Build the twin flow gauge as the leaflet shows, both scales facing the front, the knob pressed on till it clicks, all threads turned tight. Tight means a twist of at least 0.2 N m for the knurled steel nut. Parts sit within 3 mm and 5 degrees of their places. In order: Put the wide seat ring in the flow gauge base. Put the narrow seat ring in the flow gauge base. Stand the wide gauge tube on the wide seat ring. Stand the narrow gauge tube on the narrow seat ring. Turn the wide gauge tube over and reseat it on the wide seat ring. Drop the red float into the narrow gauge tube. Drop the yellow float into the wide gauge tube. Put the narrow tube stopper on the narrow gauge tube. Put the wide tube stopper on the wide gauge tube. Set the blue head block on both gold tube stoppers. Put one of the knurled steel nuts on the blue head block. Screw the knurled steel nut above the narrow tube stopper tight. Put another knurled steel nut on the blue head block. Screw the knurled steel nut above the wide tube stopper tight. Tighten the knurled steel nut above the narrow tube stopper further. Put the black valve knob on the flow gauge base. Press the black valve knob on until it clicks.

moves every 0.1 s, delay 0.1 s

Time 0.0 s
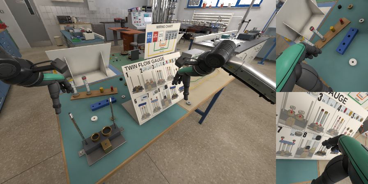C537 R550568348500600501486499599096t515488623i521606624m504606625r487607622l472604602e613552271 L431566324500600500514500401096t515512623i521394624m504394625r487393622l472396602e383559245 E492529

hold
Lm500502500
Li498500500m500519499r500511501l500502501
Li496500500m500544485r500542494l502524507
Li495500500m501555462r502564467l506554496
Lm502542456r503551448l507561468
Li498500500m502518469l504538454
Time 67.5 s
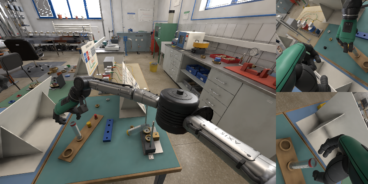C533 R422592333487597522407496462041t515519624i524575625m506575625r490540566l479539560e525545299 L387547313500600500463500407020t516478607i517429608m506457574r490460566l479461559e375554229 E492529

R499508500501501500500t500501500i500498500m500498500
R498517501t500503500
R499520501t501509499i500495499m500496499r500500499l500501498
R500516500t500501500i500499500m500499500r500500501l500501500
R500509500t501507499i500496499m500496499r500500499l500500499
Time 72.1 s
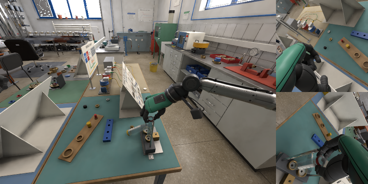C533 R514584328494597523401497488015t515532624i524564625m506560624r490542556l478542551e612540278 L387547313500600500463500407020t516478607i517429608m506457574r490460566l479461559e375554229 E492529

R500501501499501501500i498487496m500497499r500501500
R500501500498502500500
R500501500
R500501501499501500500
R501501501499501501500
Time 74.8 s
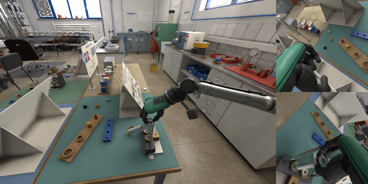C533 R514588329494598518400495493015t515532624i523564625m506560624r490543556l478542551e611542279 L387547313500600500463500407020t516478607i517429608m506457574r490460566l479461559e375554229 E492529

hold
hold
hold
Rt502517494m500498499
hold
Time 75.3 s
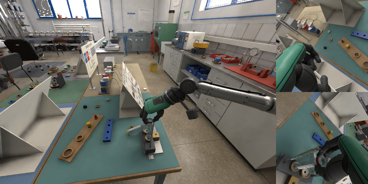C533 R514588329494598518400495493015t516532624i523564625m506560624r490543556l478542551e611542279 L387547313500600500463500407020t516478607i517429608m506457574r490460566l479461559e375554229 E492529

hold
R501500500
R501502500
R500503500
R500504500
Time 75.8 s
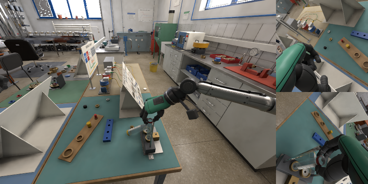C533 R514589329494598518400495493015t514532623i523564625m506560624r490543556l478542551e611542279 L387547313500600500463500407020t516478607i517429608m506457574r490460566l479461559e375554229 E492529

R500503499
R500503499
R500503500
R500504500
hold
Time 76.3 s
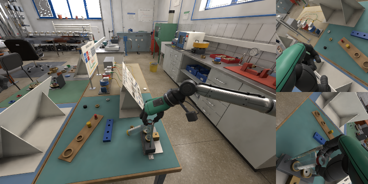C533 R514590329493598518400495493015t514532623i523564625m506560624r490543556l478542551e611543279 L387547313500600500463500407020t516478607i517429608m506457574r490460566l479461559e375554229 E492529

R500499500
hold
hold
hold
hold
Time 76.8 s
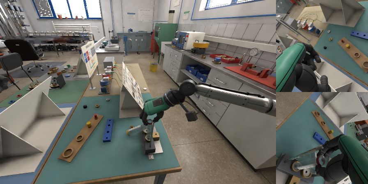C533 R514590329494598518400495493015t514532623i523564625m506560624r490543556l478542551e611543279 L387547313500600500463500407020t516478607i517429608m506457574r490460566l479461559e375554229 E492529

hold
Li500499501
Rt505516495m500497500 Lt501503506i500494508m499500508
Lt502514515i501482516m499494527
Lt501526517i505472515m499468546
Lt501530510i505474507m501446541
Lt498521502i502486500m503448524
Lt497510498i503495499m500466504
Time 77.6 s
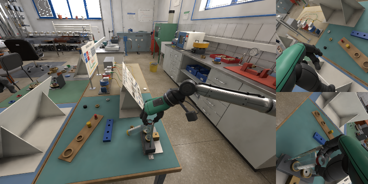C533 R514590329494598518400495493015t515532624i523564625m506560625r490543556l478542551e611543279 L387547313500600500463500407084t518506625i521396625m506418625r490460566l479461559e375554229 E492529

Lm500484499
hold
Rt502510497i499491497m500499499 Lt500494501i501505501m500506500
Rt500502500i500498500m500499500 Lt500489501i500511501m500512500
Rt500499500i500501500m500501500 Lt500484501i500512501m500512500
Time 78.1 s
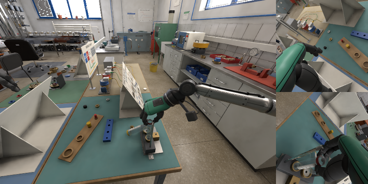C533 R514590329494598518400495493016t515532624i524564625m506560625r490543556l478542551e611543279 L387547313500600500463500407096t515508624i524398625m506399625r490460566l479461559e375554229 E492529

Rt500499500i500502500m500502500 Lt500487500i500512500m500512500
Rt500498500i499502500m500503500 Lt500488500i500511500m500512500
Rt500498500i500502500m500503500 Li500511500m500512500
Rt500492500i500507500m500510500r500499502l500499502 Lt500492500i500505500m500505500
Rm500510500r500497504l500499503 Li500504500m500504500
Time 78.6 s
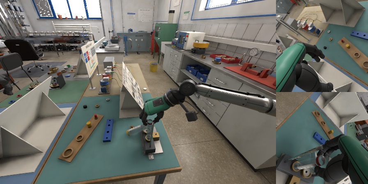C533 R514590329494598518400495493022t515528624i523567626m506563625r490543556l478542551e611543279 L387547313500600500463500407058t515490624i524417626m506418625r490460566l479461559e375554229 E492529

Rt500494500i500504500r500498507l501498506 Lt500499500i500501500m500501500
Rl501499504 Lt500495500i500504500m500504500r500500498l500500499
Rr500500504l500500503 Lt500499500m500501500r500500499l500500501
Rl500500502 Lt500496500m500502500l500501500
R500495500r500500502 L505503501500500499500t500502500m500499500r500500501l500500501
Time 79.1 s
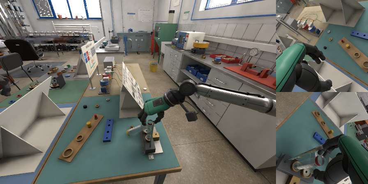C533 R514590329494598518400495493036t515521624i524573626m506573625r490541564l478540557e611543279 L387547313500600500463500407048t515484624i524421626m506421625r490460565l479461559e375554229 E492529

R500484500r500500502 L516510504500499495500
R500471500l501500501 L528518508500497491500t500502500
R501459500 L536524511500497489500
R500451500 L541528512500497488500
R500448500l500499501 L543529512500496487500
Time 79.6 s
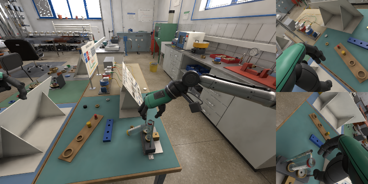C533 R514576329494598518400495493037t515521624i524573626m506573625r490541566l479540559e611539280 L400556316513599500467505406050t515486624i524421626m506420625r490460566l479461560e378563230 E492529

R500449500e496484505 L543529512500496486500
R500454500e495482505 L542528512500496487500
R500461500 L542529512500497487500
R500469500 L543529512500497487500
R500478500 L543529512500496487500
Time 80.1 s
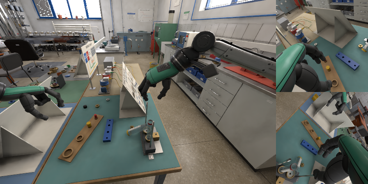C533 R514552329494598518400495493037t515521624i524573626m506573625r490541566l478539559e608531283 L424571323537593502475512404050t515486624i524421626m506420625r490460566l479461560e385578231 E492529

R500489500 L542529512500496487500
L542529511500496487500
L543530511500496487500
L543530512500496487500
L543530512500496487500
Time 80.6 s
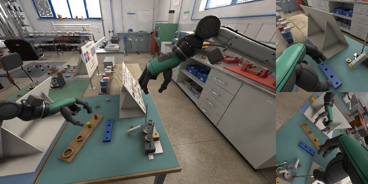C533 R514548329494598518400495493037t515521624i524573626m506573625r490541566l478539559e607530283 L449587329558581504485516402050t515486624i524421626m506420625r490460566l479461560e397591231 E492529

L543530512500496487500
L543531511500496487500
L542530511501496487500
L542530512501496487500
L540529511500496488500
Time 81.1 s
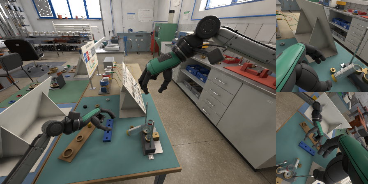C533 R514548329494598518400495493037t515521624i524573626m506573625r490541566l478539559e607530283 L473602336576564509496518402050t515486624i524421626m506420625r490460566l479461560e414602230 E492529

L536526509500497490500
L529523508500497492500
L519522505500498495500
L510518502500498497500
L503509501
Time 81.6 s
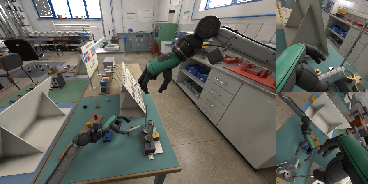C533 R514548329494598518400495493037t515521624i524573626m506573625r490541566l478539559e607530283 L488614340584552512503518402050t515486624i524421626m506420625r490460566l479461560e425606230 E492529

hold
L500500500
L500500500
L501500500500501499500
L503500499500502498500
L505501498499502497500
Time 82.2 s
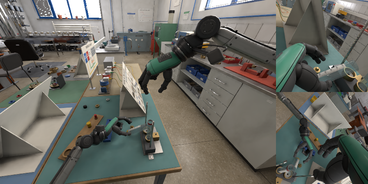C533 R514548329494598518400495493037t515521624i524573626m506573625r490541566l478539559e607530283 L489616340585551512503518402050t515486624i524421626m506420625r490460566l479461560e425607230 E492529

L507501498499502497500
L508502498500503497500
L510503499500502497500
L511505500499501498500
L512505500
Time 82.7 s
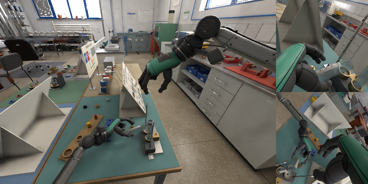C533 R514548329494598518400495493037t515521624i524573626m506573625r490541566l478539559e607530283 L494617339588546508500517401050t515486624i524421626m506420625r490460566l479461560e427607231 E492529

L512505501
L511505501
L508504501
L504502500e499500502
hold
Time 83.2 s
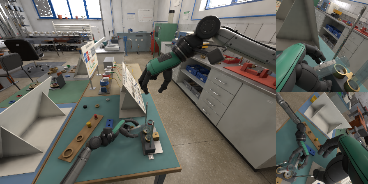C533 R514548329494598518400495493037t515521624i524573626m506573625r490541566l478539559e607530283 L499620340589546508500516401050t515486624i524421626m506420625r490460566l479461560e430607232 E492529

hold
R500499500
L500500500t500495500i500505500m500505500
L500500501t500490500i500510500m500510500
Lt500488500i500513500m500512500
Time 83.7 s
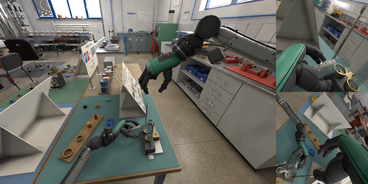C533 R514547329494598518400495493037t515521624i524573626m506573625r490541566l478539559e607530283 L499620340589546508500516401041t515482624i524426626m506425625r490460566l479461560e429607233 E492529

Lt500489500i500513500m500512500
Lt500490500i500506500m500505500
Lt500500499i500503499m500501500
Lt501493498i499505498m500503498r500500499l500500499
Lt502487496i499509497m500507497r500500497l501500497
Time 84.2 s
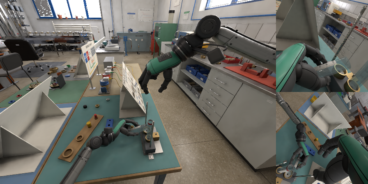C533 R514547329494598518400495493037t515521624i524573626m506573625r490541566l478539559e607530283 L499620340589546508500516401028t515477625i524434626m506433626r490460566l479461560e430607233 E492529

Lt502480495i498511497m500509497
L498496500m499508497r500500497
L494489499t502480495r500500497l501500497
L490483499502501502500
L487481498504502506500i499511497r500500497
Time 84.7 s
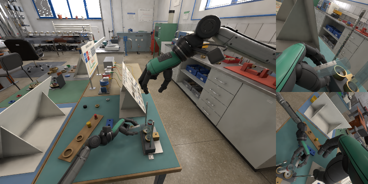C533 R514547329494598518400495493037t515521624i524573626m506573625r490541566l478539559e607530283 L497616340588547508500517402026t515475624i523434626m506434625r490460561l479461555e428607233 E492529

L486482498506502510500r500500497l500500498
L486484499507502513500
L487486499508503513500r500499498l500500498
L488487498508503513500
L488488498507503514500
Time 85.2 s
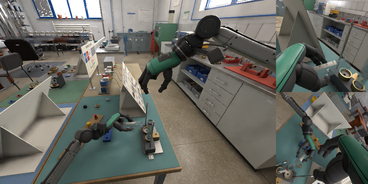C533 R514548329494598518400495493037t515521624i524573626m506573625r490541566l478539559e607530283 L489608339576564512490529405026t515475624i524434626m506434625r491460558l479461553e420604234 E492529

L489488498507504514500r499499499l500499499
L490490499508504513500
L493493499508503513500
L496496499507503513500r500499499l500499499
L497498499507503514500
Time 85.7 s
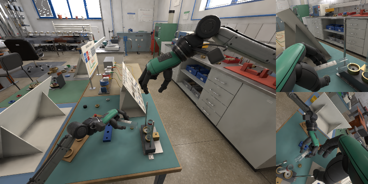C533 R514548329494598518400495493037t515521624i524573626m506573625r490541566l478539559e607530283 L484605339559579518476538411026t515475624i524434626m506434625r490459557l478460552e414601236 E492529

L498499498508503513500
L498499498508503513500
L498499499508503514500
L498499499508503514500
L498500498507503513500
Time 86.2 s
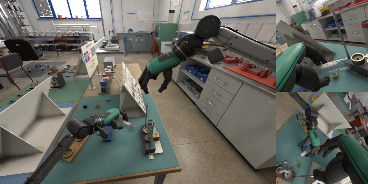C533 R514547329494598518400495493037t515521624i524573626m506573625r490541566l478539559e607530283 L482605338538588528461543418026t515475624i524434626m506434625r490458556l478459551e411599238 E492529

L498500498507503513500
L498500499508503513500
L498500499508503514500
L498500498507503514500
L498500498507503513500
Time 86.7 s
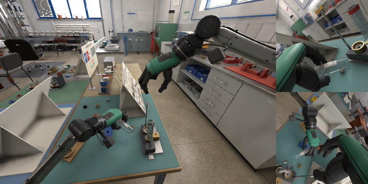C533 R514547329494598518400495493037t515521624i524573626m506573625r490541566l478539559e607530283 L480605338517591539446542427026t515475624i524434626m506434625r490458556l478459551e409597239 E492529

L498501499508503513500
L498500499508503514500
L498500498508503514500
L498501498507503513500
L498501498507503513500
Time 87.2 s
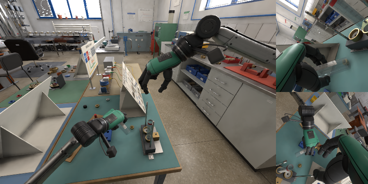C533 R514547329494598518400495493037t515521624i524573626m506573625r490541566l478539559e607530283 L478605338497586551432536436026t515475624i524434626m506434625r490458556l478459551e407596239 E492529

L499501498508503514500
L500502499508503514500
L501504499507503513500
L501505499507503513500
L501505499508503513500
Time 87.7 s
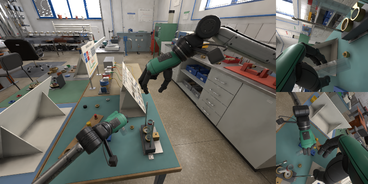C533 R514547329494598518400495493037t515521624i524573626m506573625r490541566l478539559e607530283 L477607338480575563421526445026t515475624i524434626m506434625r490458556l478459551e407596240 E492529

L501505499508503514500
L501504498508503514500
L501504499508503513500
L501505499507503513500
L501505499507502513500
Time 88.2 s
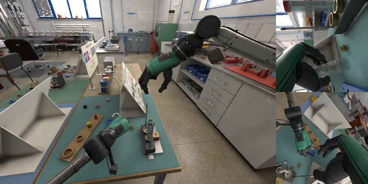C533 R514547329494598518400495493037t515521624i524573626m506573625r490541566l478539559e607530283 L477609338467558575413512452026t515475624i524434626m506434625r490458556l478459551e407596239 E492529

L501504499507502512500
L501504499506503511500
L500503499505502509500
L500502499504501506500
L501501499502501503500
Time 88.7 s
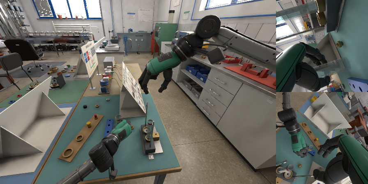C533 R514547329494598518400495493037t515521624i524573626m506573625r490541566l478539559e607530283 L477610337461543581410501456026t515475624i524434626m506434625r490458556l478459551e408597238 E492529

L500501500
hold
hold
hold
L500501500499500499500
L500502500
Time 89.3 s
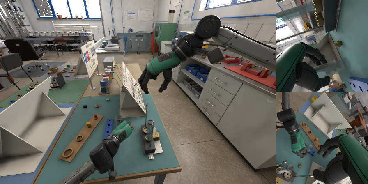C533 R514547329494598518400495493037t515521624i524573626m506573625r490541566l478539559e607530283 L477610338461543582410501457026t515475624i524434626m506434625r490458556l478459551e408597238 E492529

L500502500499500498500
L500503499
L500503500499500498500
L500502500
L500502500500500499500
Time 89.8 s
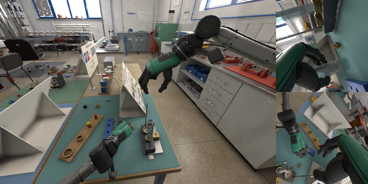C533 R514547329494598518400495493037t515521624i524573626m506573625r490541566l478539559e607530283 L478612338462545581410503457026t515475624i524434626m506434625r490458556l478459551e408597238 E492529

L500503500499500498500
L499503500
L499503500
L500505500500500499500
L501505500
